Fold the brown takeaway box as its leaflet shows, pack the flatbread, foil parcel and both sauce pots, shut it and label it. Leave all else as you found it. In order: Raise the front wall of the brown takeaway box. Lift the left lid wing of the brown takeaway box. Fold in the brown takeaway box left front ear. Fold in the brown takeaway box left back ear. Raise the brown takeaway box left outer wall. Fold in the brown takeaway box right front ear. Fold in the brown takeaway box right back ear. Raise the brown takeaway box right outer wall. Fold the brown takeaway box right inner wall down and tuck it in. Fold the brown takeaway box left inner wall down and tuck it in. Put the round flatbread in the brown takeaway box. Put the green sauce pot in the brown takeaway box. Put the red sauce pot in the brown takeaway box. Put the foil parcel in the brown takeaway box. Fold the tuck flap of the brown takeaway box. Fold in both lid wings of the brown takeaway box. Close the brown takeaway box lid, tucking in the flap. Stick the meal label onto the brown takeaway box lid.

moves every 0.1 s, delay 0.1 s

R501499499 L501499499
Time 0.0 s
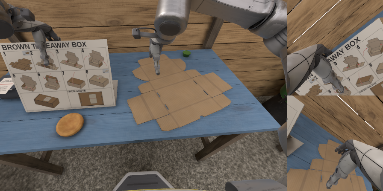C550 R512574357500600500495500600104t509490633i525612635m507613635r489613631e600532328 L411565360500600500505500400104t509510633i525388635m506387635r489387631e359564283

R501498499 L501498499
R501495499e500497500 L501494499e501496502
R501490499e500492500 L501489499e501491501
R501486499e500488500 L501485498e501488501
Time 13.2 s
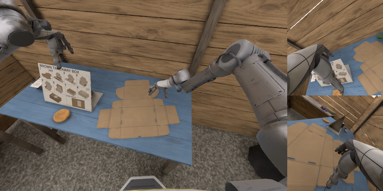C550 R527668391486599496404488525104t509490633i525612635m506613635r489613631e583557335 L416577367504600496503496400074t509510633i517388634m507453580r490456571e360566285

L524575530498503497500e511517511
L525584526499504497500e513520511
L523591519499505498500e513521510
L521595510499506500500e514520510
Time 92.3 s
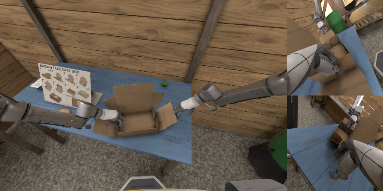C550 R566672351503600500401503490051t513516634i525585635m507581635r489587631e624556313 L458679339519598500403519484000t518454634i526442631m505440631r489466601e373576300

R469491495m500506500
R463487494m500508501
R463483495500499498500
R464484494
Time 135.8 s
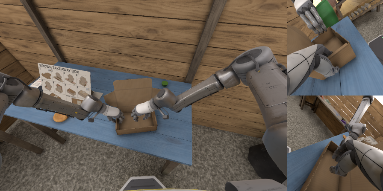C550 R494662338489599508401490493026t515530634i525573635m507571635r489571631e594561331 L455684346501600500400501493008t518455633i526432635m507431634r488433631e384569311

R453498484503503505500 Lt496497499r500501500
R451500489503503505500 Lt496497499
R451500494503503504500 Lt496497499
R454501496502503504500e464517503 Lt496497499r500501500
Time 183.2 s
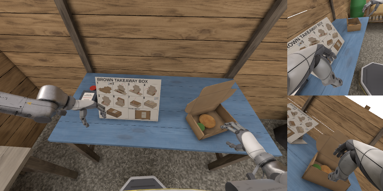C550 R606649309489582556484443581067t512509634i525592636m506593636r489593631e654546258 L437642326515594470428490431075t511495634i525403636m506403635r489403631e361530287

B515556467
B514553470
B513549472
B511544475
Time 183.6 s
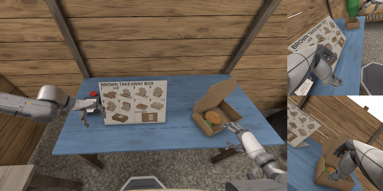C550 R606649309489582556484443581067t512509634i525592636m506593636r489593631e654546257 L437642326515594470428490431075t511495634i525403636m506403635r489403631e361530287

B510538478
B509532481
B507527484
B505521488
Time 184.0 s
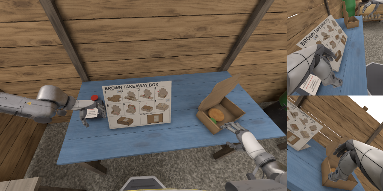C550 R606648309489582556484443581067t512509634i525592636m506593636r489593631e655546257 L437642326515594470428490431075t511495634i525403636m506403635r489403631e362530287

B504515492
B502508495
hold
hold
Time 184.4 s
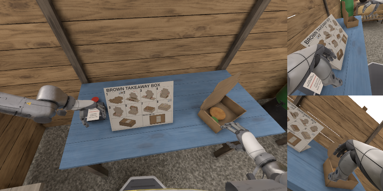C550 R606648309489582556484443581067t512509634i525592636m506593636r489593631e655546257 L437642326515594470428490431075t511495634i525403636m506403635r489403631e362530286

hold
hold
hold
hold
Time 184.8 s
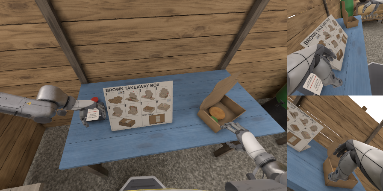C550 R605649309489582556484443581067t512509634i525592636m506593636r489593631e653546257 L437642326515594470428490431075t511495634i525403636m506403635r489403631e360530287

hold
hold
hold
L492501501501498500500
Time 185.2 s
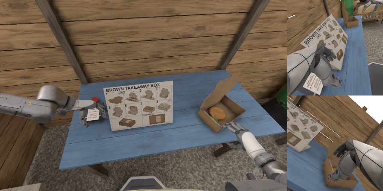C550 R606649309489582556484443581067t512509634i525592636m506593636r489593631e654546257 L437642326515594470428490431075t511495634i525403636m506403635r489403631e361530287

L483503505502497499500
L472506510504495499500
L464509517504493499500
L462510525504493500500
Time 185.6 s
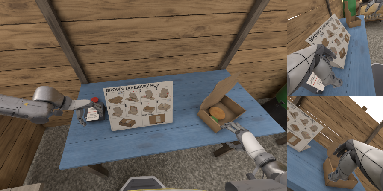C550 R606649309489582556484443581067t512509634i525592636m506593636r489593631e654546257 L430643329517595474431492428075t511495634i525403636m506403635r489403631e358531283

L465509534504495501500
L470509540503496502500
L473508544503497502500e520499529
L473508544503497502500e514510522
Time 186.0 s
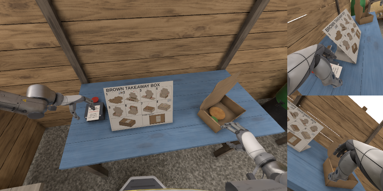C550 R606649309489582556484443581067t512509634i525592636m506593636r489593631e654546258 L415648343519596480438496422075t511495634i525403636m506403635r489403631e364528291

L474509543503497503500e511517519
L479511543503497503500e509524517
L485513544504498503500e508531516
L494517545505498504500e510536517
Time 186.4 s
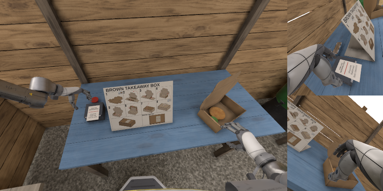C550 R606648309489582556484443581067t512509634i525592636m506593636r489593631e654546257 L405652363516597484441497419075t511495634i525403636m506403635r489403631e370533300

L501520546506498505500
L505522544506498506500
L507524540506499505500
L506527531505499504500
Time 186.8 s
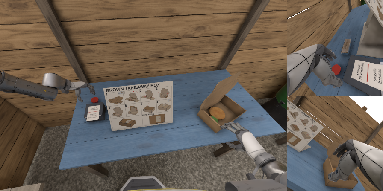C550 R606649309489582556484443581067t512509634i525592636m506593636r489593631e654546257 L403661383510599491443498418075t511495634i525403636m506403635r489403631e377547309

L503529520504499503500
L501524509
L500518502
L499510498
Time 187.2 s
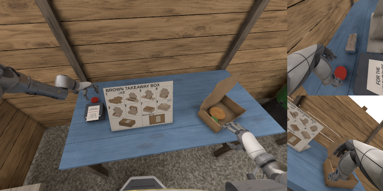C550 R606649308489582556484443581067t512509634i525592636m506593636r489593631e654546257 L405671393506600495443500418075t511495634i525403636m506403635r489403631e385561314

L500503498
hold
hold
L500510499
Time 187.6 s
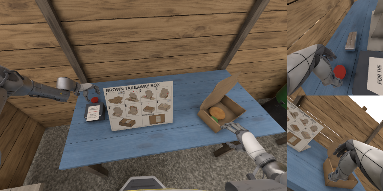C550 R606649308489582556484443581067t512509634i525592636m506593636r489593631e654546257 L405674394506600496443500418075t511495634i525403636m506403635r489403631e385564314

L499520499e507526499
L499523499
L499520499
L500514499
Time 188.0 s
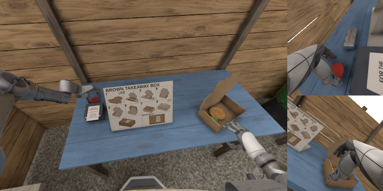C550 R606649308489582556484443581067t512509634i525592636m506593636r489593631e654546257 L405681394506600496443500418075t511495634i525403636m506403635r489403631e387572313

L500509498
hold
L499501498
hold
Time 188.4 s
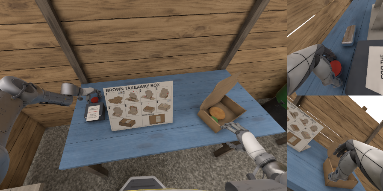C550 R606649308489582556484443581067t512509634i525592636m506593636r489593631e654546257 L405686394506600496443500418075t511495634i525403636m506403635r489403631e389577313

hold
Lt500499500m500502500r500502500
Lt501495500i500504500m500505500r500505500
Lt501492500i500507500m500508500r500508500
Lt502490500i500510500m500510500r500510500
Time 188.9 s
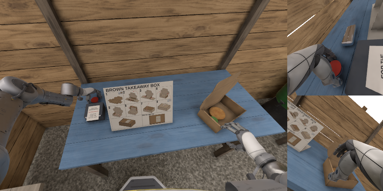C550 R606649308489582556484443581067t512509634i525592636m506593636r489593631e654546257 L405686394506600496443500418073t511493634i525404636m506405635r489405631e389577313

Lt502489500i500510500m500511500r500511500
Lt502490500i500511500m500511500r500511500
Lt502490500i500511500m500510500r500506500
Lt499500500i500500499m500501500r500503500
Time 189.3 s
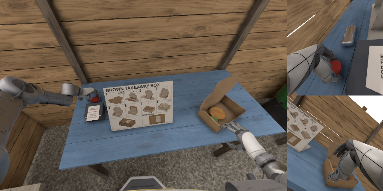C550 R606649308489582556484443581067t512509634i525592636m506593636r489593631e654546257 L405686394506600496443500418049t513482634i525417636m506417636r489418631e389577313

Lt500497499i500498499
Lt500496499m500500498
Lt500493499i500503500m500505499r500503500
L500499499t500495500i500504500r500504500
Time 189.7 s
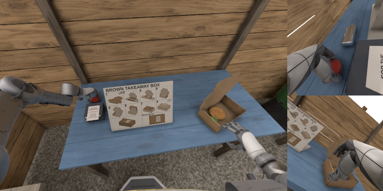C550 R606649308489582556484443581067t512509634i525592636m506593636r489593631e654546257 L405686394506600496443500418047t513481634i525418635m506416635r489421631e389577313

Lt500496500
Lt500495500m500505499
Lt500494499i500501500
L500498498t500494499
L500494498
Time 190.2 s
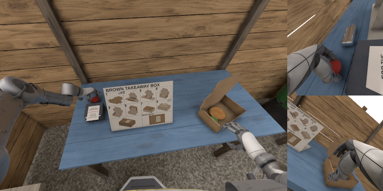C550 R606649308489582556484443581067t512509634i525592636m506593636r489593631e654546257 L405686394506600496443500418046t513481634i525420635m506418636r489425631e389577313

L500488499
L501479498
L503471497501499500500
L506463496501498500500
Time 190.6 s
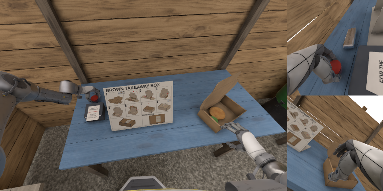C550 R606649308489582556484443581067t512509634i525592636m506593636r489593631e654546257 L405680394506600497443500418046t513481634i525420635m506418636r489425631e387572313

L511458494500498500500
L515455493500497499500
L518453492499496499500
L519453491499496499500
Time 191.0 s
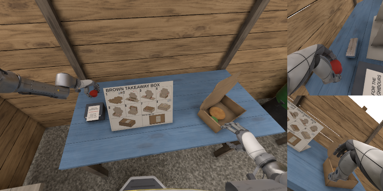C550 R606649308489582556484443581067t512509634i525592636m506593636r489593631e654546257 L411662392506600498447501415046t513481634i525420635m506418636r489425631e379555310

L520453491500496499500t500495500
L520453491500496499500t500495500
L519453491499496500500t500494500
L519453491499496500500t500494499
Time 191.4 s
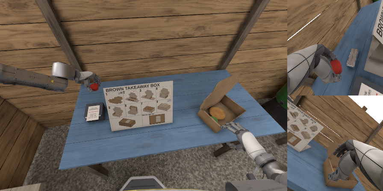C550 R606649308489582556484443581067t512509634i525592636m506593636r489593631e654546257 L419641389507600498453502412046t513481634i525420635m506418636r489425631e375539306

L519453492499496499500t500494499
L519453492499496499500t500494499
L519453491499496500500t500495500
L519453491500496500500t499495500
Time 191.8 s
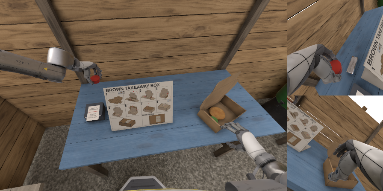C550 R606649308489582556484443581067t512509634i525592636m506593636r489593631e654546257 L428621386507600498459501409046t513481634i525420635m506418636r489425631e376521303

L518454492500496500500t499495500e512463492
L517456492499496500500t500494499e509470491
L516460493499496500500t500494499e505479491
L512470494499497500500t500494499e501488493
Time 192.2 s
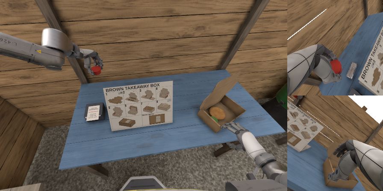C550 R606649309489582556484443581067t512509634i525592636m506593636r489593631e654546257 L436601383508600498465501406046t513481634i525420635m506418636r489425631e379506298

L507481495t499495499e500494496
L502490497t499495500e500498499
L500497499t499495500e501499501
Lt499494500e502500502
